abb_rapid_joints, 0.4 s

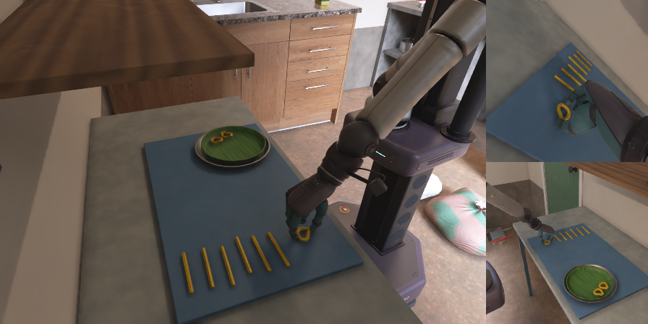R joints -69 38 -47 115 37 8 3, 499 204 28, 0 0 -100, 100 -5 0, 19, tips 15 23 125, 15 71 126, 7 44 74, -9 40 66, -22 39 60. Torso joints 553. Base. Camera 842 590 586, -36 -73 -59, -90 44 -1
MoveAbsJ [-69.1,38.1,-47.2,114.6,37.0,8.0,3.5], vmax, fine, tool0;
g_MoveTo 19.0;
Set_thumb [14.8,23.3,124.8];
Set_index [14.7,71.0,126.0];
Set_middle [6.6,43.7,73.8];
Set_ring [-9.5,40.4,65.5];
Set_little [-21.5,39.3,59.8];
Set_torso [552.8];
Set_base [0.0,0.0,0.0];

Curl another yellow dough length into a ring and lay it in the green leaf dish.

g_MoveTo 12.6;
Set_thumb [15.8,26.3,123.8];
Set_index [15.7,64.0,125.0];
Set_middle [6.6,43.6,70.6];
Set_ring [-9.7,40.4,62.6];
Set_little [-20.6,39.3,56.8];
Set_base [0.0,0.2,0.0];
